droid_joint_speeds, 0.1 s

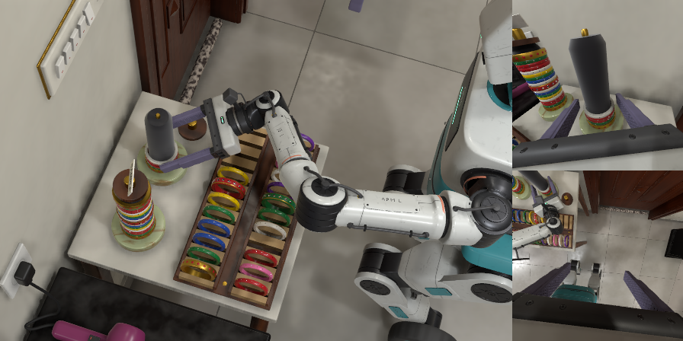R joints 150 12 -116 60 145 -113 45, 408 -109 397, 0 0 -100, 0 -100 0, 128. L joints 94 20 -114 81 29 -83 -71, 714 229 74, 78 49 -38, 53 -85 0, 87. Torso joints 216. Base. Camera 337 941 1531, 10 -45 -89, -94 -33 6

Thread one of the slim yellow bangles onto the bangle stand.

[0.01, 0.01, 0.00, 0.02, 0.00, 0.00, 0.01, 0.00, 0.07, 0.04, 0.12, 0.15, 0.19, -0.11, -0.03, 0.32, 0.001, 0.000, 0.000, 0.00]
